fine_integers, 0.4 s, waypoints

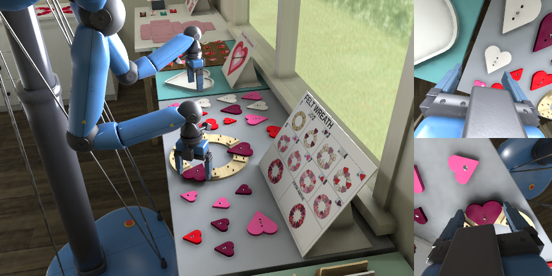R 274 -266 29, 0 0 -100, -70 71 0, 90. L 505 266 88, 0 0 -100, -1 -100 0, 94. Base. Camera -75 -1221 795, 33 78 -53, 91 -41 -4
27375,-26572,2885,-11932,29045,27,9043,50549,26627,8779,31412,-201,-2,9400,0,0,0

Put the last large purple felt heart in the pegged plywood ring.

29742,-29478,6534,-11929,29048,28,9043,56248,18801,6591,31308,-2629,-48,9400,7,1,0
